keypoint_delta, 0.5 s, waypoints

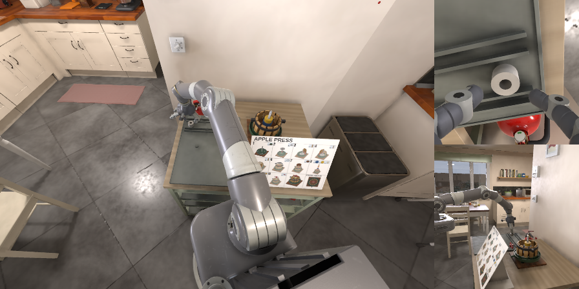R -186 838 808, 2 98 18, -95 -4 32, 55, tips 0 -41 176, 30 125 157, 0 38 178, -30 124 157. Base. Camera 907, 0 81 58, 100 0 0

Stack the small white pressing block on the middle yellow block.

R500520501486500502514500494t500505500i500496503m500493499r500498502 B500500500
